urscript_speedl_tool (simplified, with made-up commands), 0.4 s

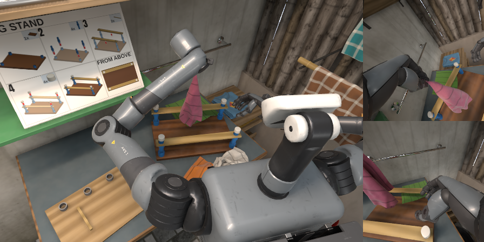R 297 705 782, -67 74 -1, -2 0 100, 46, tips 17 16 123, 26 78 125, 6 78 124, -15 78 121. L 83 531 805, 0 99 17, -32 16 -93, 0, tips 15 -41 124, 24 -52 125, 6 -46 124, -13 -47 121. Base. Camera 1730, 5 71 70, 100 -7 0

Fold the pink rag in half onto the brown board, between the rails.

right: speedl(in_tool([0.000, 0.000, 0.000, 0.00, 0.00, 0.00]), a=5)
right: rq_move(133)
right: set_thumb([0.000, 0.000, 0.000])
right: set_index([0.000, 0.000, 0.000])
right: set_middle([0.000, 0.000, 0.000])
right: set_ring([0.000, 0.000, 0.000])
left: speedl(in_tool([0.020, -0.025, -0.026, 0.03, 0.14, 0.57]), a=5)
left: rq_move(254)
left: set_thumb([0.000, 0.000, 0.000])
left: set_index([0.000, 0.000, 0.000])
left: set_middle([0.000, 0.000, 0.000])
left: set_ring([0.000, 0.000, 0.000])
set_base([0.000, 0.000, 0.000])
